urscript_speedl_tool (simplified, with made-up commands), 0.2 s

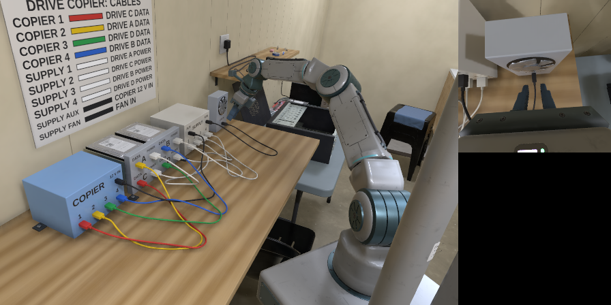R 40 480 1221, -40 90 19, 44 0 90, 24. Base. Camera 548, 3 47 88, 100 -6 0

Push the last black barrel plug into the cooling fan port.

speedl(in_tool([-0.107, 0.001, -0.200, 0.00, 0.00, 0.00]), a=5)
rq_move(200)
set_base([0.000, 0.000, 0.00])
